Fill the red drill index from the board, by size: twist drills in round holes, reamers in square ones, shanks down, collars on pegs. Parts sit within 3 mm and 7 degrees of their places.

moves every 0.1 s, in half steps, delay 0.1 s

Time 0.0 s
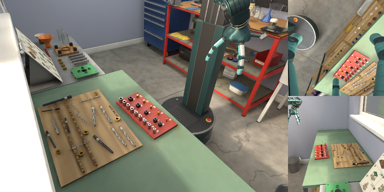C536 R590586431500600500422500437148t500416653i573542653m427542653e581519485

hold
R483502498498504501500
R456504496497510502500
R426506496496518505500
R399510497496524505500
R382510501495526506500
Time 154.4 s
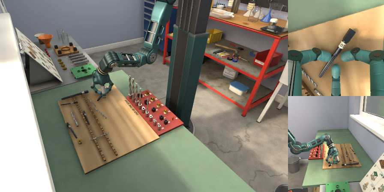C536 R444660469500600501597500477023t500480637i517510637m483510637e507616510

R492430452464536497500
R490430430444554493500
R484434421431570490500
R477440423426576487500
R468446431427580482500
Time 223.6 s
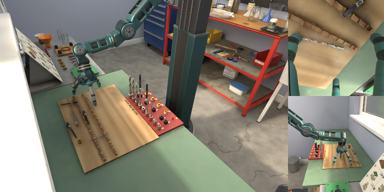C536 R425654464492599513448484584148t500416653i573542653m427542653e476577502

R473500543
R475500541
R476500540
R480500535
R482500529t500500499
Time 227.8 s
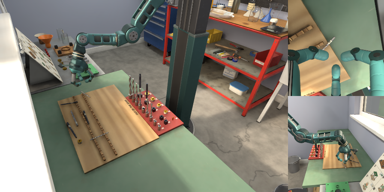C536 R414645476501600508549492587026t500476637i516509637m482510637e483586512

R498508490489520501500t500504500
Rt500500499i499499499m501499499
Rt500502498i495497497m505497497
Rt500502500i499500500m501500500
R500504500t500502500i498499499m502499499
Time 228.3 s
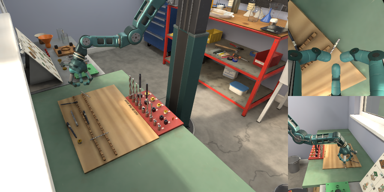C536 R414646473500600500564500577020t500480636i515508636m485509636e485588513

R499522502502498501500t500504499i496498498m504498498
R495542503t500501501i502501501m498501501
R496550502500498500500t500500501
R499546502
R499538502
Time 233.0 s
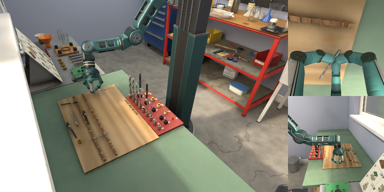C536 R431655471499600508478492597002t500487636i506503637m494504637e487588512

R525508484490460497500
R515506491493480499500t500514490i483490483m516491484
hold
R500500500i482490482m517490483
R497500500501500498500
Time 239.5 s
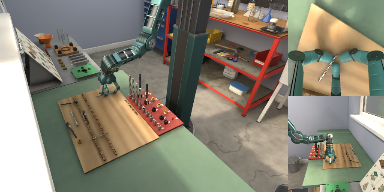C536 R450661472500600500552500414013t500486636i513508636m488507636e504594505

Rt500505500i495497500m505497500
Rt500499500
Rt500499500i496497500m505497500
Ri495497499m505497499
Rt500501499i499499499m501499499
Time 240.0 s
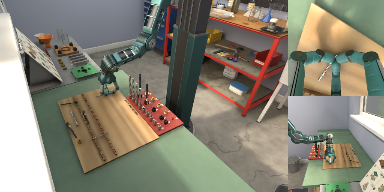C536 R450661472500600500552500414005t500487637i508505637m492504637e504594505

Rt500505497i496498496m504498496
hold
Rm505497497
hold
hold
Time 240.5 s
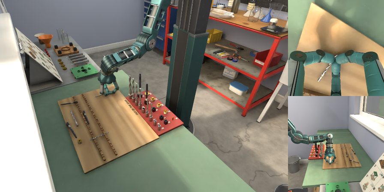C536 R450661472500600500552500414004t500487636i508504636m493504637e504594505

R499496502
R500488503
R500480500
R500476500
R500474500
R500476500
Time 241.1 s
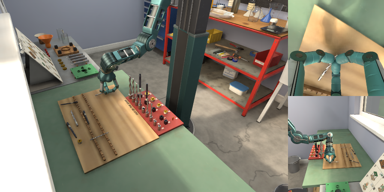C536 R450658472500600500552500414003t500487636i508504636m493504637e504594505

R500486500
hold
hold
R492474494500496503500
R487446484499488507500
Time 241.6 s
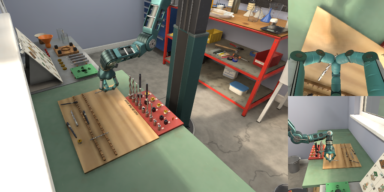C536 R450655472500600500552500414003t500487636i508504636m493504637e504594506

R488418470501470511500
R499404460509450515500
R511412448521428519500
R526430439531412522500
R536450436538408526500
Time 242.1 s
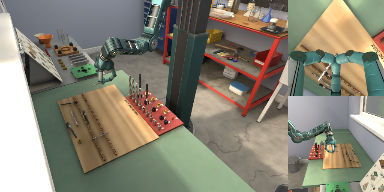C536 R449635464488599504578512438003t500487636i508504636m493504637e507594502

R539462436541410528500
R543468434546412532500
R547470432547416538500
R553468427546418542500
R560470425546420545500
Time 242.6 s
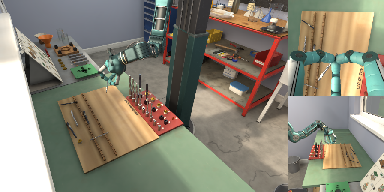C536 R458623447451585518587544524003t500487636i508504636m493504637e520596502

R572472420545422549500
R585478420543424552500
R597484421538426551500
R605492428535430549500
R614498435532434549500
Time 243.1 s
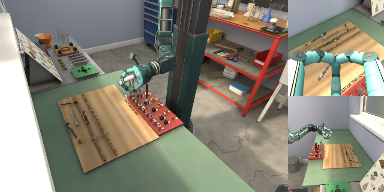C536 R478615425413548497522547586003t500487636i508504636m493504637e530599508

R618504443529436549500
R619514455528440551500
R613524465527446553500
R573550479522466546500
R528574491515486535500
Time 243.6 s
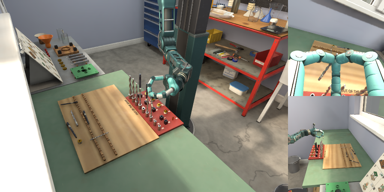C536 R509616410412511454455514588003t500487636i508504636m493504637e534601515

R504572498508496519500
R500556500
R500530500
hold
hold
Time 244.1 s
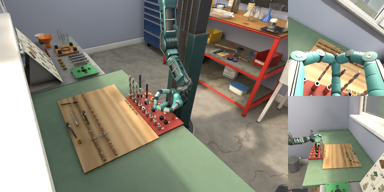C536 R514630408415500448448500585003t500487636i508504636m493504637e537599509

hold
hold
hold
R497500500
hold
hold
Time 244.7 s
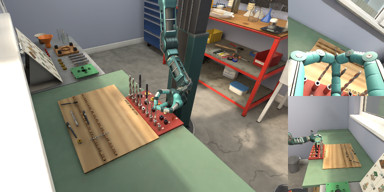C536 R514630408414500448448500586003t500487636i508504636m493504637e537599509

hold
R500504500503500497500
R502508501504500495500
R502510501
R500510500
R498510499
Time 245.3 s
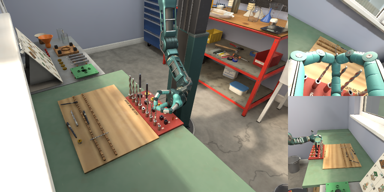C536 R514632409414503448448500586003t500487636i508504636m493504637e537599509

R499510502
R500508500
R500502500
hold
hold
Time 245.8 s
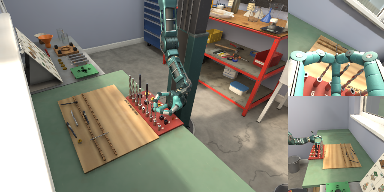C536 R513634409414503448448500586003t500487636i508504636m493504637e537599508

R500512500
R500522500
R500526500
R500522500
R500516500
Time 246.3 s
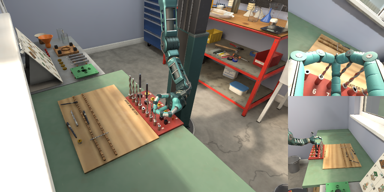C536 R513637409414503448448500586003t500487636i508504636m493504637e538598505

R500510500501500498500
hold
R500502500
hold
hold
hold
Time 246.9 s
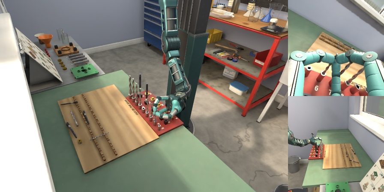C536 R513640409415504448448500586003t500487636i508504636m493504637e538597503

hold
hold
R500498500
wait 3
Rt500503498i497498497m503498496
Rt500501499i500500499m499501498
Rt500498500i505503500m494503499
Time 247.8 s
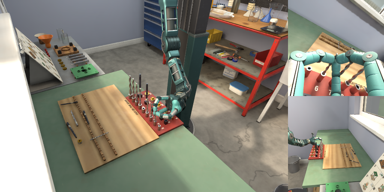C536 R513640409415504448448500586004t500487636i508504636m493504637e538597503

Rt500497501i506504501m493504500
Rt500497501i506504501m494504501
hold
Rt500499500i501501500m499501500
hold
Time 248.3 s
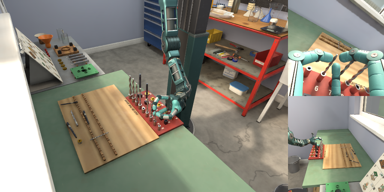C536 R513640409415504448448500586016t500484637i514508637m486508637e538597503

hold
hold
hold
hold
hold
R512484507
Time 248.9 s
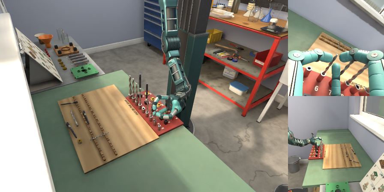C536 R513640409415504448448500586016t500484636i514508637m486508636e538597503

R527468517
R544448528
R556432535498500499500
R569424542496500492500
R565428540494500485500
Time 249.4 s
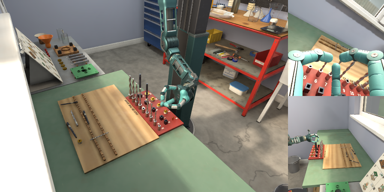C536 R524628415415505448448501585016t500484636i514508637m486508636e538600514

R522448510493500484500
R472474480494502488500
R451492468
R456498475
R474500487
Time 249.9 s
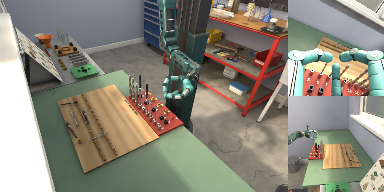C536 R523619414415512448449510586016t500484636i514508637m486508636e536601518

hold
hold
hold
hold
R498500499t500492507i507504507m493504507
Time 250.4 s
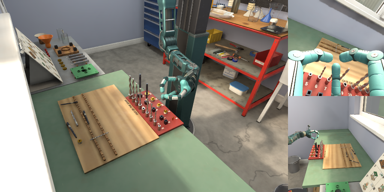C536 R521619413415511448449510586016t500484636i514508637m486508636e536601518

Rt500475515i525514516m475514516
Rt500450517i544525517m456525517
Rt500446510i546527510m454527510
Rt500458501i537521500m463521501
Rt500477497i521512497m479512497
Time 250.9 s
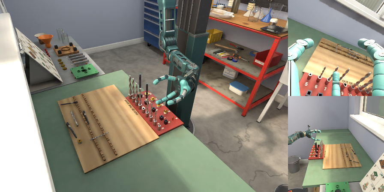C536 R521619413415511448449510586121t500431655i559534656m441534655e536601518

hold
hold
hold
Rt500502500i499499499m503498500
Rt500508502i495497501m506496502
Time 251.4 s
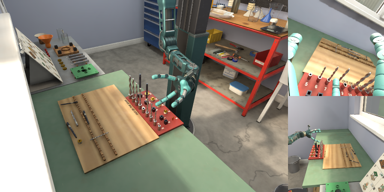C536 R521619413415511448449510586148t500415652i573542653m427542652e536601518

Rt500522506i485491505m515491505
Rt500522506i485491504m515491504
Rt500522505i485491504m515491504
Rt500523502i485491502m515491502
Rt500523501i485491501m515491501
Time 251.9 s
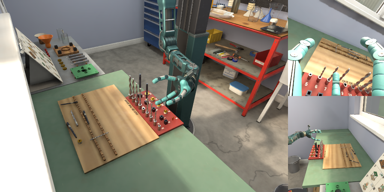C536 R521619413415511448449510586108t500442659i556532657m445532657e536601518

Rt500519499i485491500m515491500
Rt500514498i485491499m515491499
Rt500510497i485491498m515491498
Rt500510496i485491497m515491497
Rt500509496i485492497m514492497
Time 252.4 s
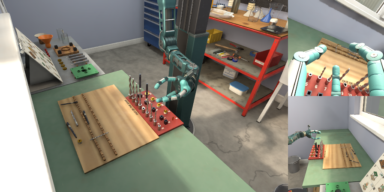C536 R521619413415511448449510586055t500469657i533519657m468518657e536601518

R500502500500500497500t500509496i487493496m511493496
R504514498494500479500
R510526498485500457500
R518540494477502436500
R529548490471504418500
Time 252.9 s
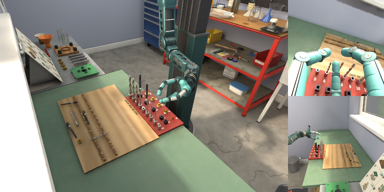C536 R523623413419525447453526584027t500479653i519511652m481511653e536601518

R541548484467504407500
R549542481467504401500
R556532476466506398500
R559518471465508397500
R560502466464508399500
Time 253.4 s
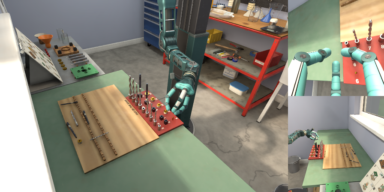C536 R536635407458564436503572570026t500479653i518511652m481511652e536601517

R559488465465508400500
R553474463465510400500
R543460460464512399500
R527446457462516400500
R512436456461518402500
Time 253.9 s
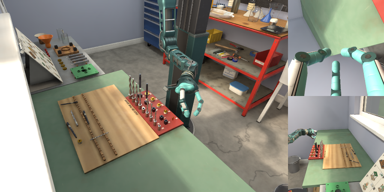C536 R551629397510553416572554543026t500479653i518511652m481511652e536601515

R491428454463520403500
R468424454463522403500
R439424451463528409500
R412434450468532415500
R392446449474534430500
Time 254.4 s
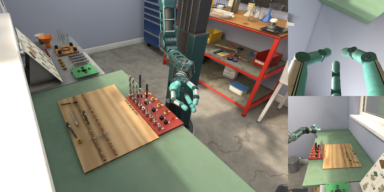C536 R543608384517506402598486516026t500479653i518511652m481511652e535599509

R381462453483532445500
R376478456495530462500
R372490461507526475500
R371502465520522488500
R369512471528516497500
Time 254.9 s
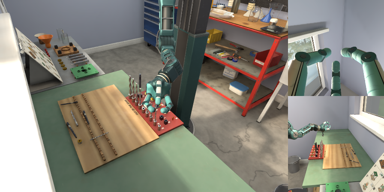C536 R510601372490498401586449492026t500479653i518511652m481511652e531594495

R370520480537508505500
R367526490548502510500
R368530504557494518500
R370534521563484520500
R376534542568474521500
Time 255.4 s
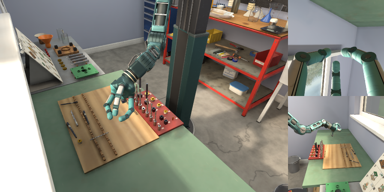C536 R474609369486536408590465473026t500479653i518511652m481511652e517585482

R382530557571466521500
R391524571571460521500
R397516584568456521500
R403508594563452520500
R407500600560450518500
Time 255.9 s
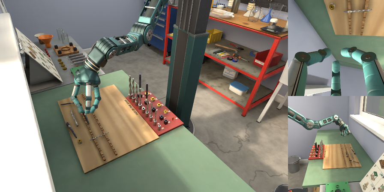C536 R445616388500583444600495494026t500479653i518511652m481511652e498573476

R410494602556450517500
R414486600551448516500
R422484594543452514500
R431482583537458512500
R446484567528466510500
